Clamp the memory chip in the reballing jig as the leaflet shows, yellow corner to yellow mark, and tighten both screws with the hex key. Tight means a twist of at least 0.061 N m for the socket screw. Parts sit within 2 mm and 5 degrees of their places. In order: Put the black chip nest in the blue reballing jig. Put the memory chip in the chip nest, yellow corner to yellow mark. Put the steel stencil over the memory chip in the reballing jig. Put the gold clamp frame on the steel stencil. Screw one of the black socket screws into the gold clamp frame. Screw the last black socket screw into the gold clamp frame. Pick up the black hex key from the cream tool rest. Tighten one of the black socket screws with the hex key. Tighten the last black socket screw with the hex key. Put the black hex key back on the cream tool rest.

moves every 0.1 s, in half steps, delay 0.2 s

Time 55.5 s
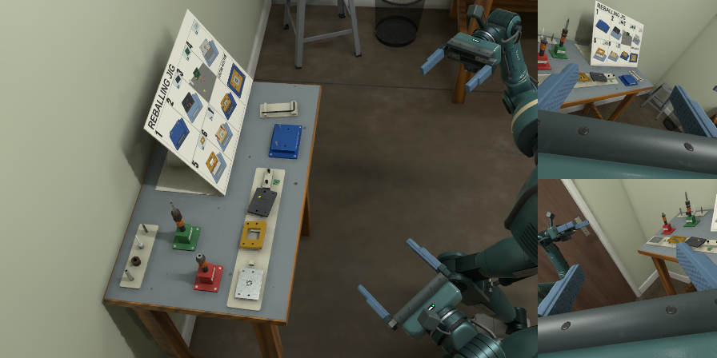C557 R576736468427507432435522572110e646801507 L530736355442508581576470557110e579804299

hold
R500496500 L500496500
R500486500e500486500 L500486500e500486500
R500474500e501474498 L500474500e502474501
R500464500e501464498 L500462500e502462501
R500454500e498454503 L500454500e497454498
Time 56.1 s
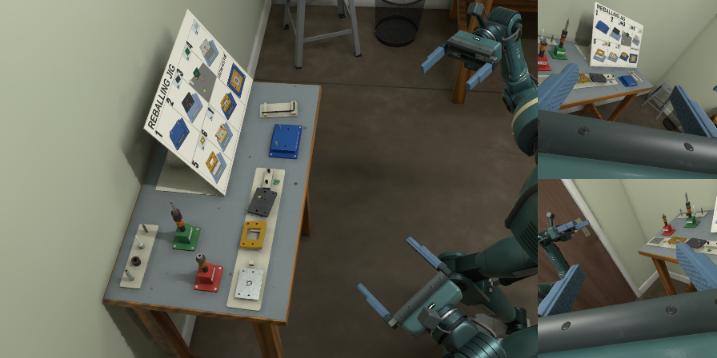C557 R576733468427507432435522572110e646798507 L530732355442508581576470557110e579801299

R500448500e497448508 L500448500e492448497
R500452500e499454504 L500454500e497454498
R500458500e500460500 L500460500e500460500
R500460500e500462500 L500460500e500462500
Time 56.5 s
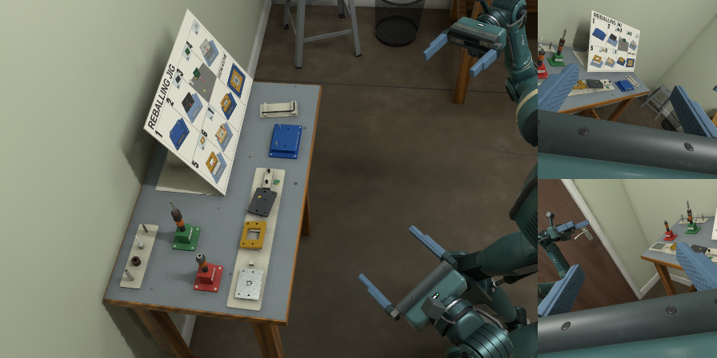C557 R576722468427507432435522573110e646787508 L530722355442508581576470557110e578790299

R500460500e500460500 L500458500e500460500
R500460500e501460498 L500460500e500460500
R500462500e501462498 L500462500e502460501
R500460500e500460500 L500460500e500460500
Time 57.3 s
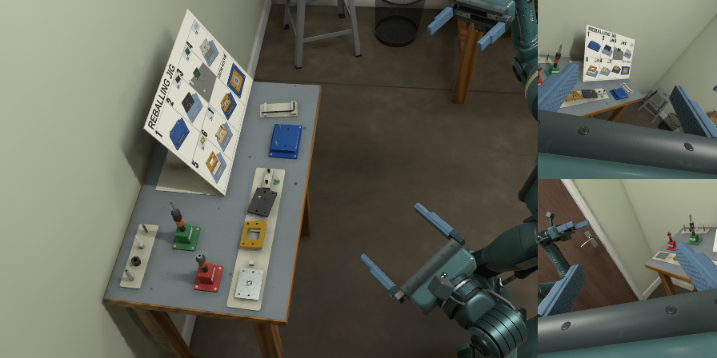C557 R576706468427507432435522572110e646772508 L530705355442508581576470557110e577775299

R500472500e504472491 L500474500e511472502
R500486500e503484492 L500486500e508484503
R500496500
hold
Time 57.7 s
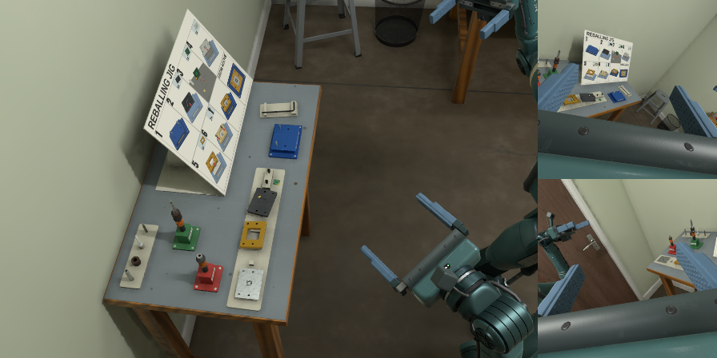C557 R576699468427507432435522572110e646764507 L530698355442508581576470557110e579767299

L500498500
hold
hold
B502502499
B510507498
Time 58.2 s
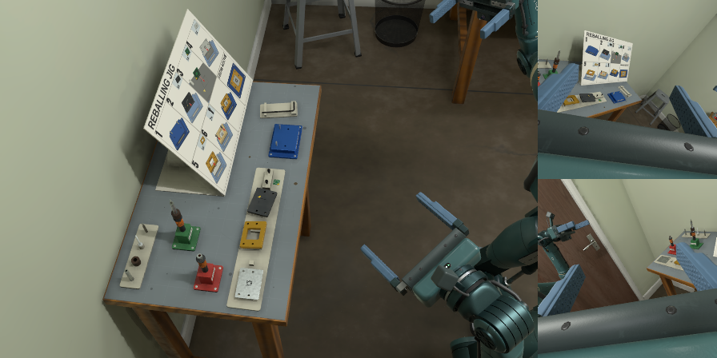C557 R576699468427507432435522572110e646764507 L530698355442508581576470557110e579767299

B520514496
B530522493
B538527491
B543530491
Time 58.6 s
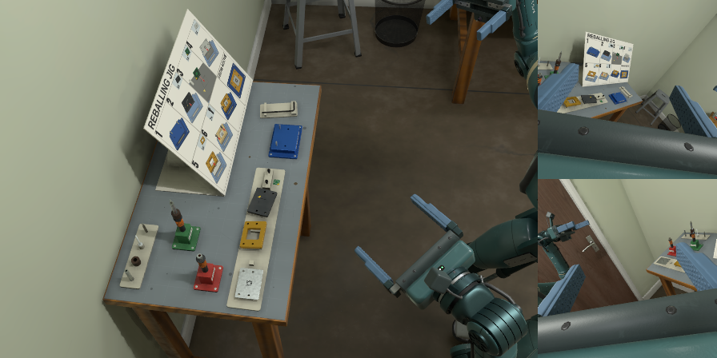C557 R573699466426507433435522573110e643764504 L526698354443508581577470557110e574767297

B543531491
B542530490
B538527491
B532523493
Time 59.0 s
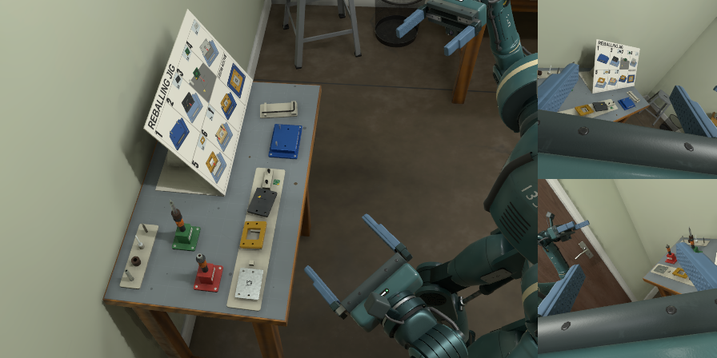C557 R555699457425507435437522575110e627764493 L505698346445508583578470555110e552767288

B524517495
B513509497
hold
hold
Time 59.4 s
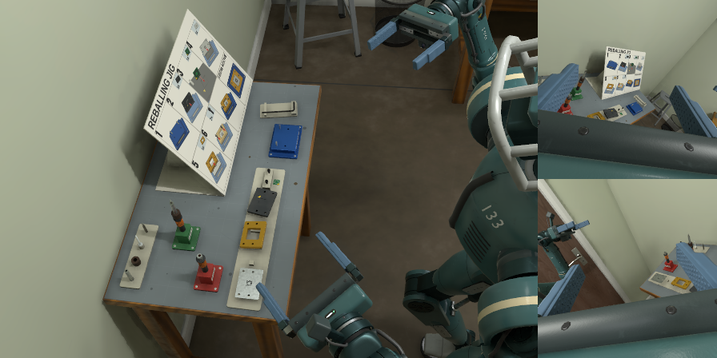C557 R541699450423507436439522576110e613764485 L488698340447508584579470553110e534767281

hold
hold
hold
hold
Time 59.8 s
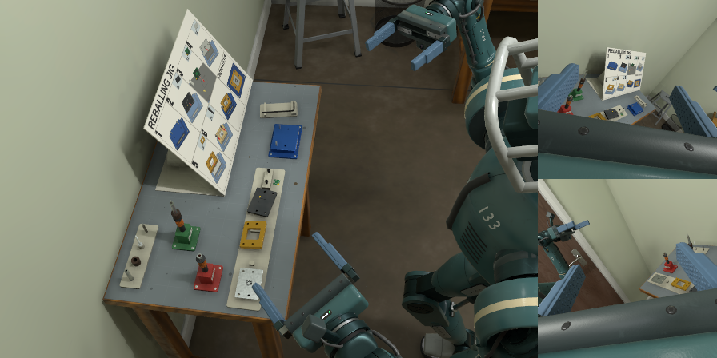C557 R541699450423507436439522576110e613764485 L488698340447508584580470553110e533767281

hold
R500498500497500501500
R498494499493498500500
R497488498486496500500
R495480497477492501500
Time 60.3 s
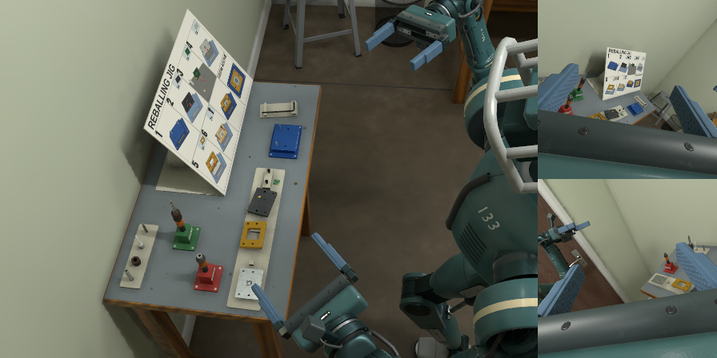C557 R540698450423506436439523576110e613764484 L488698340447508584579470553110e533767281

R494472498469490503500
R492466502459488503500
R488460507450486502500
R485454514444484500500
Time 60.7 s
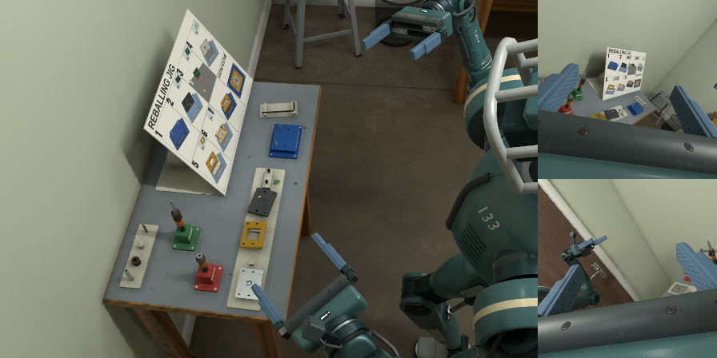C557 R539692449428489431433539563110e610766483 L488698340447508584579470553110e533767281

R484452523435482499500e487518484
R479452534426478498500e485522480
R472456548421476495500
R464464563415474493500
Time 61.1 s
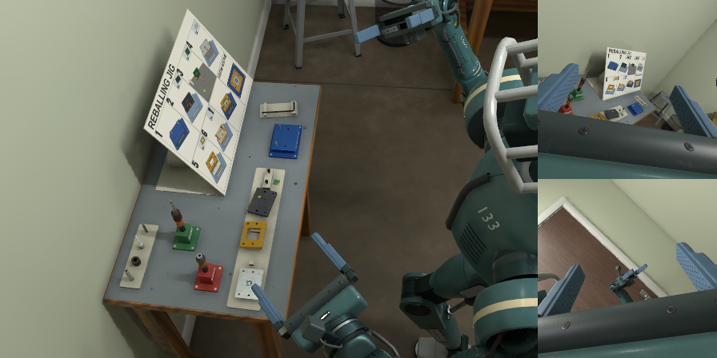C557 R535682454438456435427563527110e607771479 L488698340447508584579470553110e533767281

R452476574410470489500
R436494582404468485500
R421516587399466482500
R405542585397464478500
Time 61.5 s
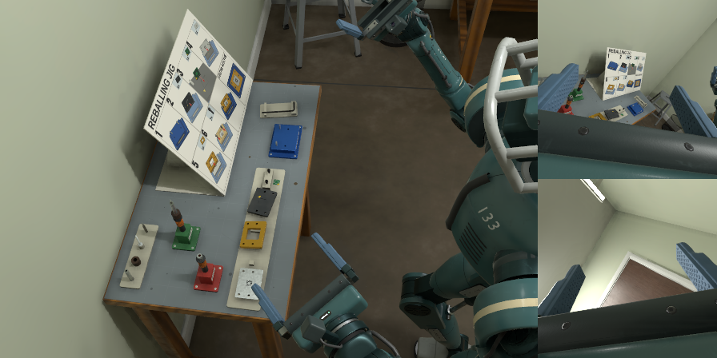C557 R524677470444425465434566464110e599776473 L488698340447508584579470553110e533767281

R387570573397462473500
R372598553395460469500
R362622524397460463500
R355648493396460458500
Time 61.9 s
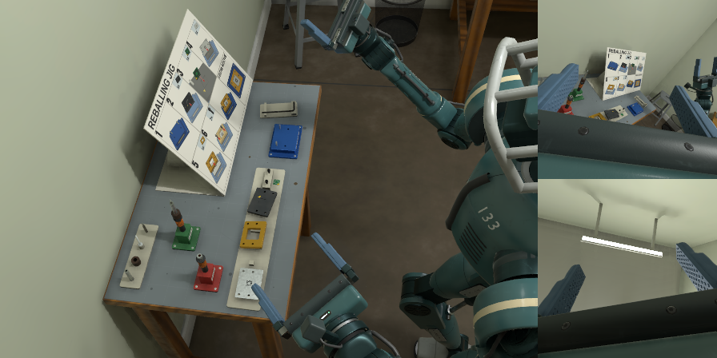C557 R503689484435424504459531414110e593780467 L488698340447508584579470553110e533767281

R357666458399460453500
R365674425404462449500
R382676400407466444500e453502466
R404670386413470440500e452496474
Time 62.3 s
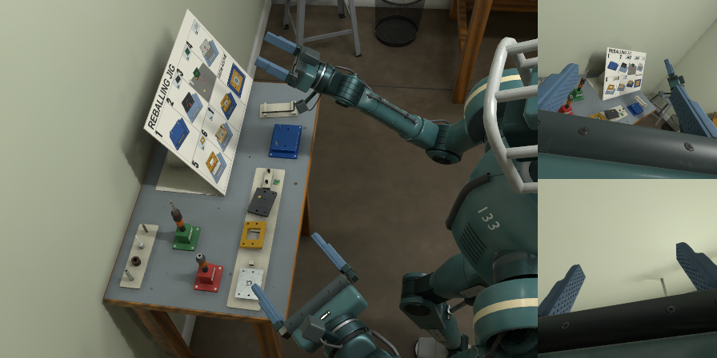C557 R472722479411464527486465407110e584783458 L488698340447508584579470553110e533767281

R427664384416474438500e450490481
R450648393421482439500e447486488
R468634405424492434500e444478493
R486612425430500433500e442472499
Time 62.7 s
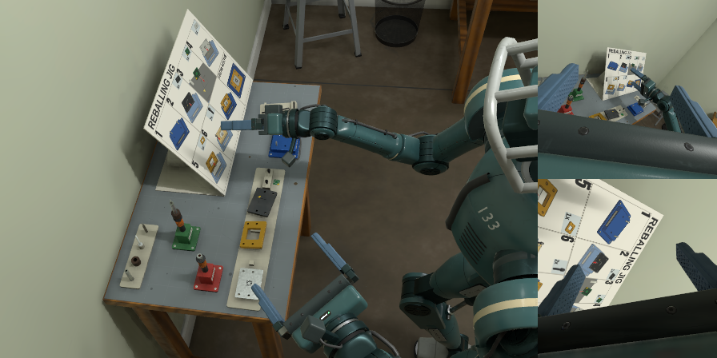C557 R452763452404528510471419449110e571783450 L488698340447508584579470553110e533767281

R501590445435506436500e444468503
R513572460440512435500e447466507
R520552470448516438500e448464508
R526534476455516442500e456464508
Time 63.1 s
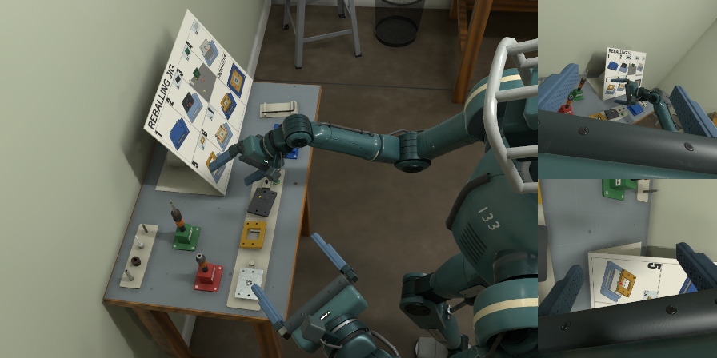C557 R452784438430570488430429493110e558776450 L488698340447508584579470553110e533767281

R530518482460516446500e460464509
R529506486466516450500e463464508
R530498489472514456500e468468507
R527492489477512463500e475472505
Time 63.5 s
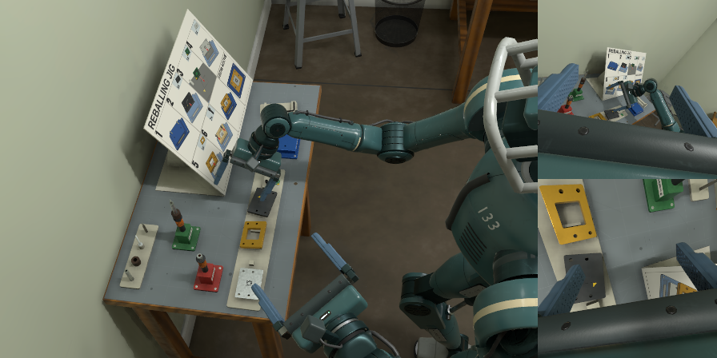C557 R458789434461587471408466521110e549768451 L488698340447508584579470553110e533767281

R526490491481510468500e478476504
R520490492486508474500e483480503
R515490496491506482500e486484503
R509492497493502488500e492490502
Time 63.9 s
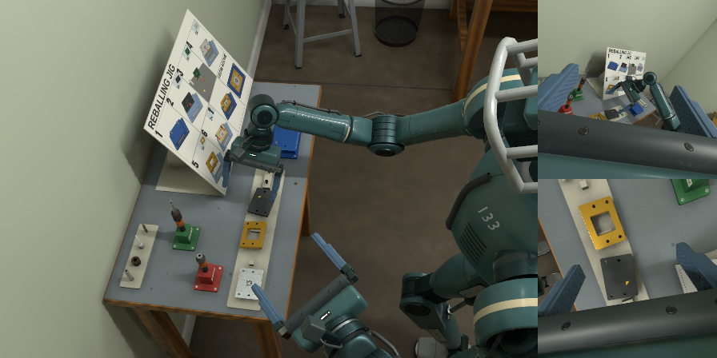C557 R463787432478589461405491531110e545764452 L488698340447508584579470553110e533767281

R504496501497500493500
R502500501499500497500
hold
hold
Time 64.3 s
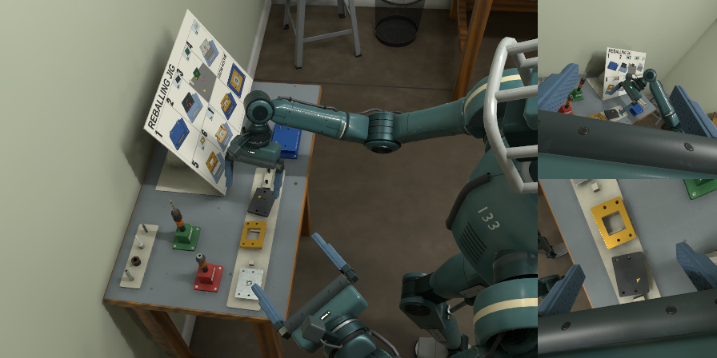C557 R465785432485589458406500533110e543761453 L488698340447508584579470553110e533767281

hold
R509502511500500500460
R517508521500500500460
R517518521500500500460
R513528513500500500466
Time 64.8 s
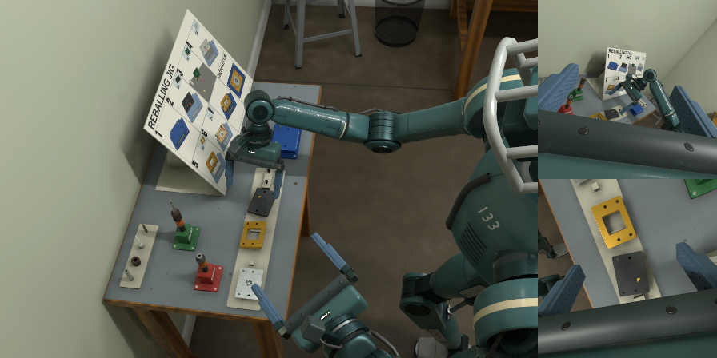C557 R466786432485589458406500533110e544762453 L488698340447508584579470553110e533767281

R506538509
R502542504
R500544500
R498544499
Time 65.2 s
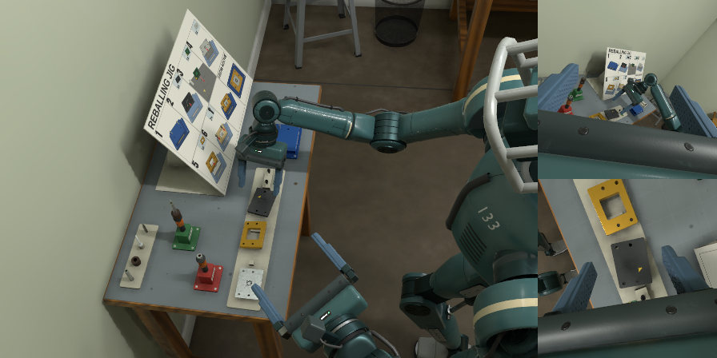C557 R468791436485589458406500533074e548765455 L488698340447508584579470553110e533767281

R500540500
R500538500
R500530500
R500520500
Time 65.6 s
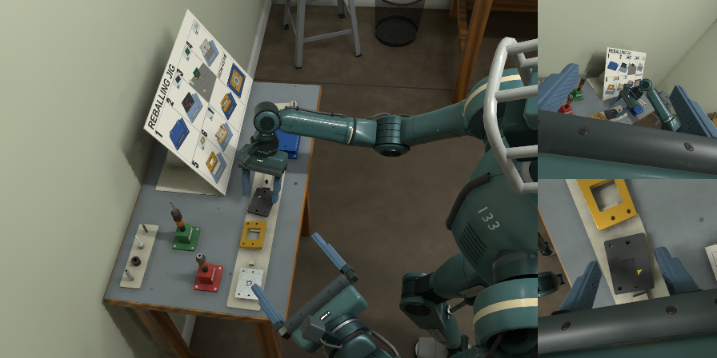C557 R468802436485589458406500533067e550768453 L488698340447508584579470553110e533767281

R500508500
hold
R500500500502502501484
hold
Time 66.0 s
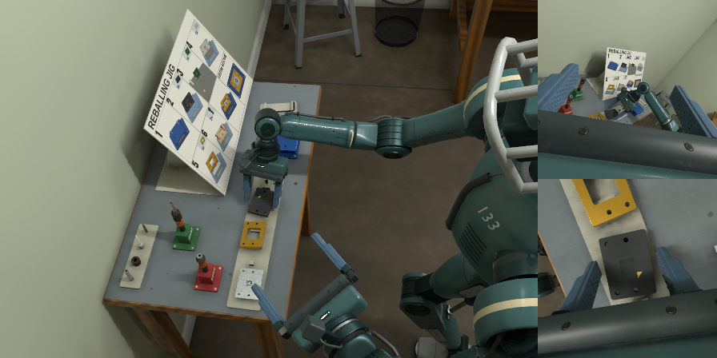C557 R468806436485589458406500533067e550768453 L488698340447508584579470553110e533767281

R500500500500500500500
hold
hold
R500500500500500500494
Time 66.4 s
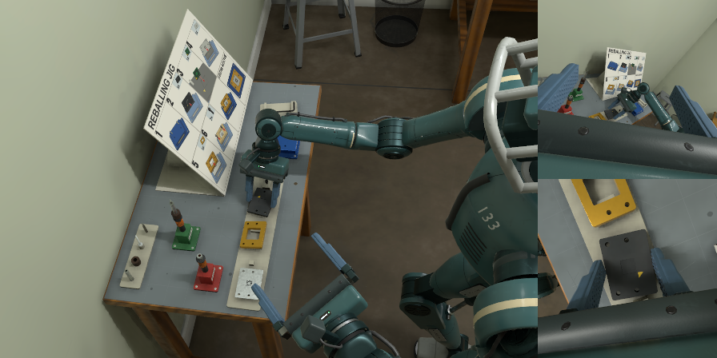C557 R468806436485590458406500534055e550768453 L488698340447508584579470553110e533767281

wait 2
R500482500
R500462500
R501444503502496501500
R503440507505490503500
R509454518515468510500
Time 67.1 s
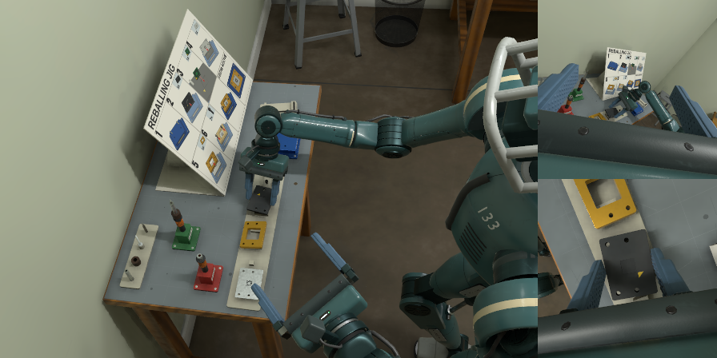C557 R468802436485590458406500534055e550768453 L488698340447508584579470553110e533767281

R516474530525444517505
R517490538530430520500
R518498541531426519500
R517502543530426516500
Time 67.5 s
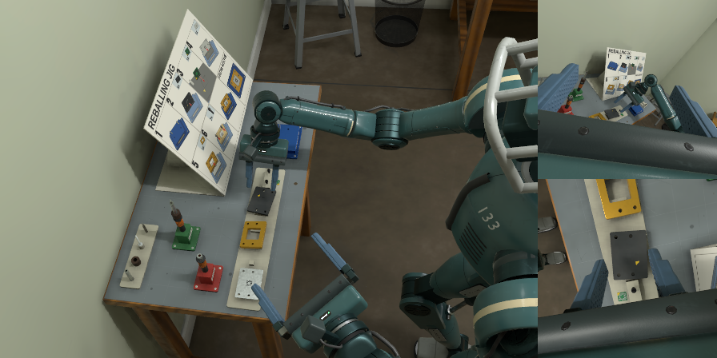C557 R471791441487593467401487502051e549763460 L488698340447508584580470553110e533767281

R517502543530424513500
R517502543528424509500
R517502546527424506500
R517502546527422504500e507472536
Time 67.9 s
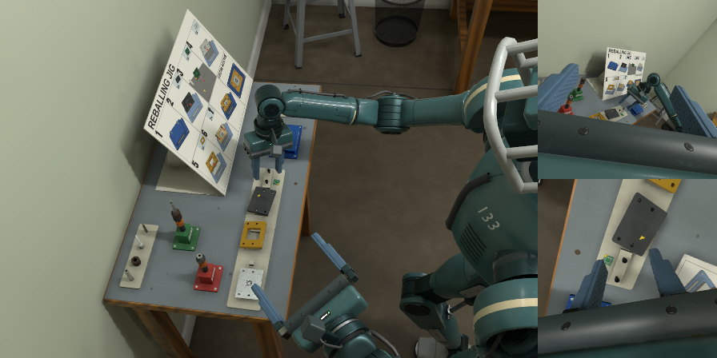C557 R474792449491598480414482452051e550760466 L488698340447508584580470553110e533767281

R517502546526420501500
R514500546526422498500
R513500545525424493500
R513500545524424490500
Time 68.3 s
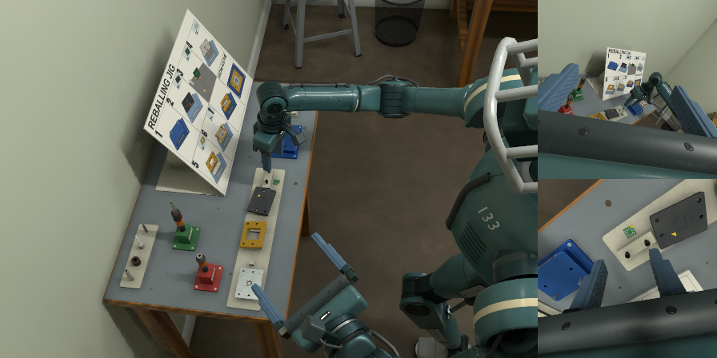C557 R478792461495600498465496406051e553753475 L488698340447508584580470553110e533767281

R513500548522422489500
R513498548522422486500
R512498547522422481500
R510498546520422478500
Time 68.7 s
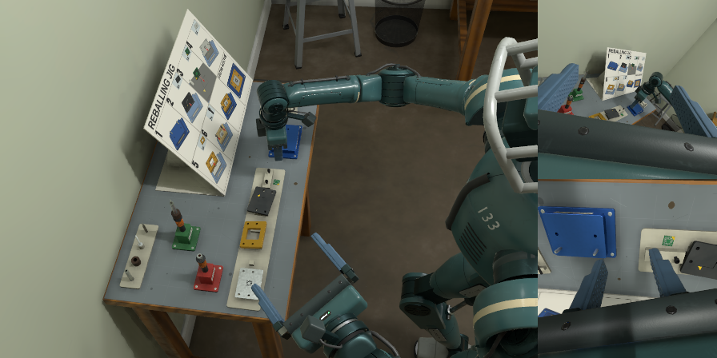C557 R481792471500599514523514404051e554748479 L488698340447508584580470553110e533767281

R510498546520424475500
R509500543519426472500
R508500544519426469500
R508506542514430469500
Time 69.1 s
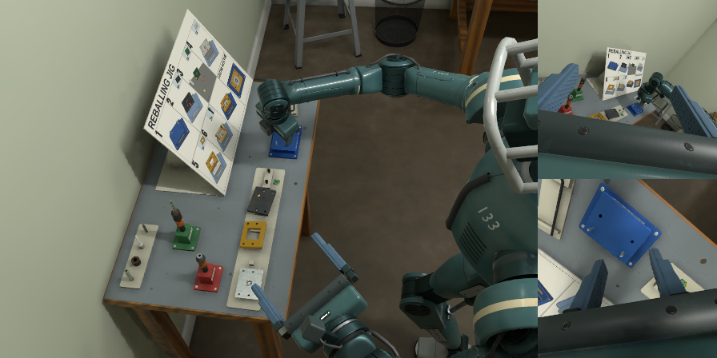C557 R483791481504595530575517436051e554743482 L488698340447508584579470553110e533767281

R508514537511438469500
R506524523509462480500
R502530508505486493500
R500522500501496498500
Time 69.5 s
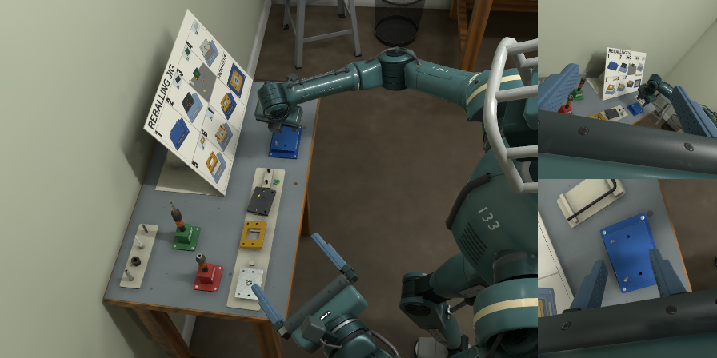C557 R485793489507591542597503477051e554741483 L488698340447508584579470553110e533767281

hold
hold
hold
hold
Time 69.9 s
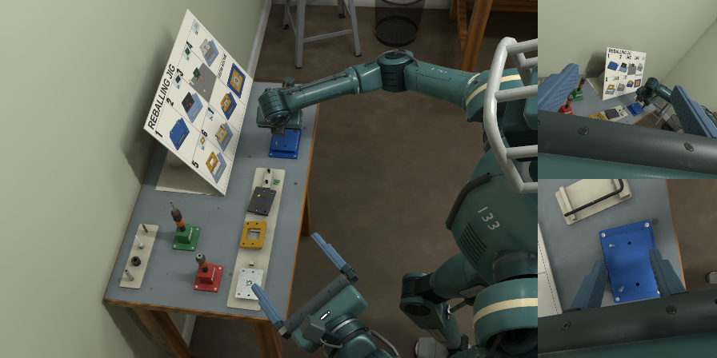C557 R485797490508589544599500484051e554742483 L488698340447508584579470553110e533767281

R497500491497514508516
R494500481493532517500
R490500469489550524500
R488500460485564529500
R486500457481572531500e497512491
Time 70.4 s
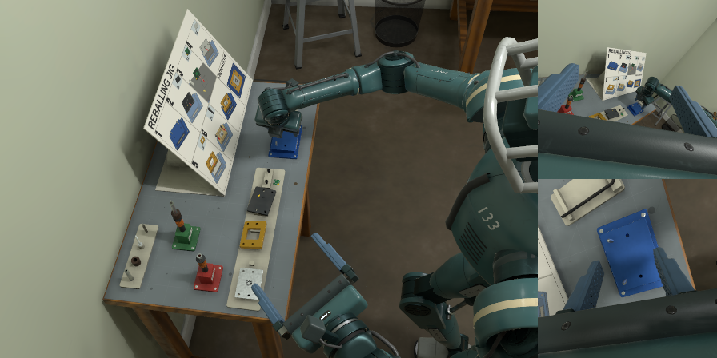C557 R484797486506592538592509462067e553744481 L488698340447508584579470553110e533767281

R486500457481576528500e498510492
R486498457480576525500e496516488
R486498454480576522500
R486500454480578518500
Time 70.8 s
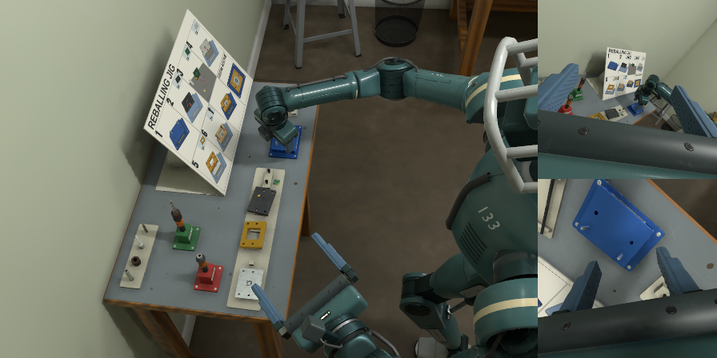C557 R481797477502598522553517417067e553747479 L488698340447508584579470553110e533767281

R484500455479580517500
R486500457477578513500
R486500457476580510500
R486500457477578506500
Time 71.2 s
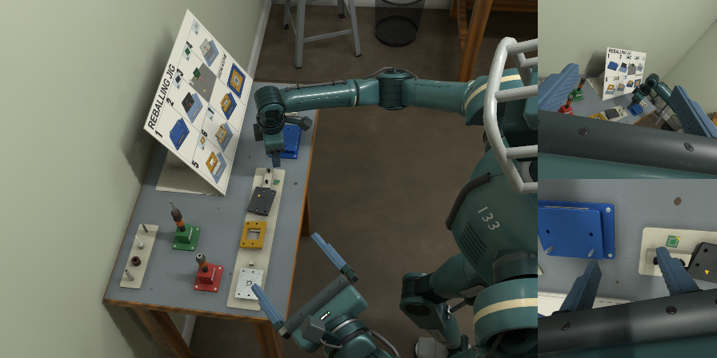C557 R477797466498600506495505400067e552752475 L488698340447508584579470553110e533767281

R484500455474580502500
R487500455472580498500
R487500455473578496500
R486500457474578492500
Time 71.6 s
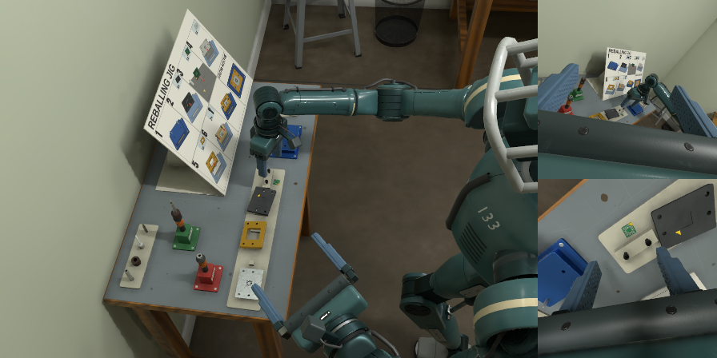C557 R475797458495599491445490417067e551756470 L488698340447508584579470553110e533767281

R484498455471578490500e493516475
R484500455470578487500
R486500457471576482500
R486500457470572480500
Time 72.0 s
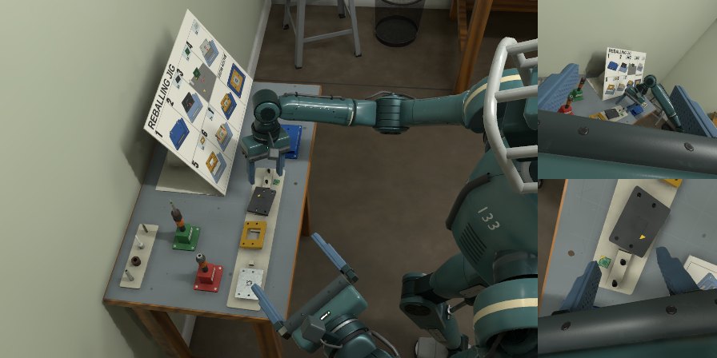C557 R471797447490596473405483474067e549761463 L488698340447508584579470553110e533767281

R487502459470568480500
R490504469477552484500
R494508481486532488500
R497506491495514494500
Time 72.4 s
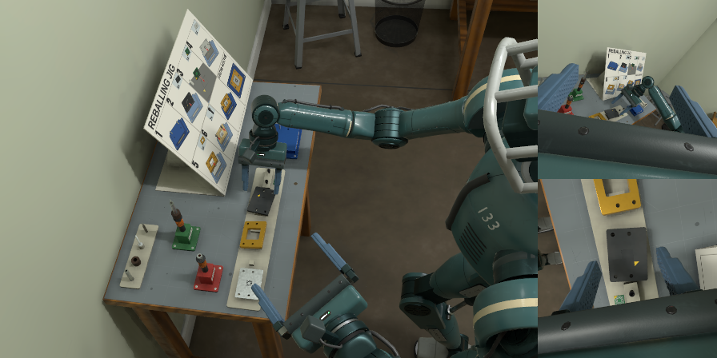C557 R469797439487591460402495521067e548764457 L488698340447508584579470553110e533767281

R499502497498504499500
hold
hold
hold
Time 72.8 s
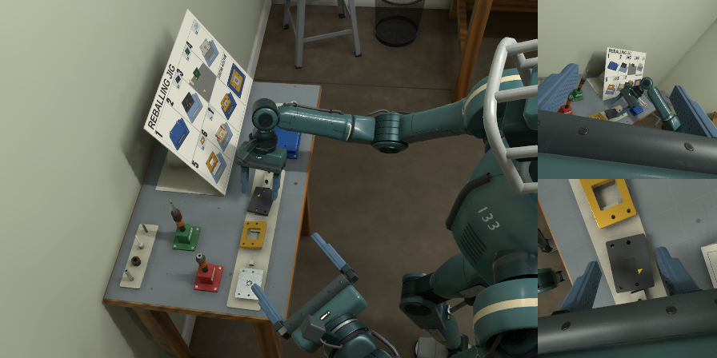C557 R468798437486590458405500531067e548765455 L488698340447508584579470553110e533767281

R500512500
R500524500
R500528500
R500526500
R500522500
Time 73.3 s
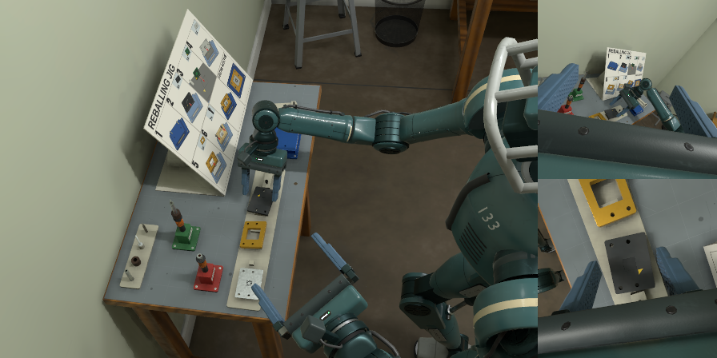C557 R468801437486590458405500531067e549766455 L488698340447508584579470553110e533767281

R498516499
R500510500
hold
hold
